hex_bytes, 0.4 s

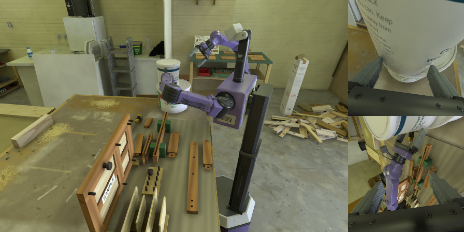R 143 398 1426, -70 66 -28, 63 75 20, 94. L -42 613 1471, 1 60 80, 100 -1 -1, 94. Base. Camera 866, 0 51 86, 100 0 0

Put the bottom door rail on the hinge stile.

8008008008008008000008477D185E73281689A000800800800
